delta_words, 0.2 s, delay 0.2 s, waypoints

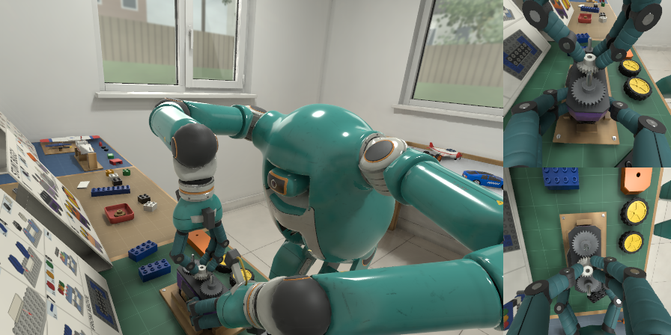R -74 350 465, 4 100 4, 78 -6 62, 11, tips 0 -14 145, 12 12 146, -12 15 147. L -43 399 427, -51 58 64, 78 1 62, 45, tips 0 32 145, 12 -31 146, -12 -30 146. Base. Camera 1255, 2 31 95, 100 -6 0

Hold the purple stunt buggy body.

R left 1 down 9 ccw 1 close 10t500508497i500493498m500491497 L down 5 near 1 tipaway 0 close 14t500467488i500525492m500525492 B500500500
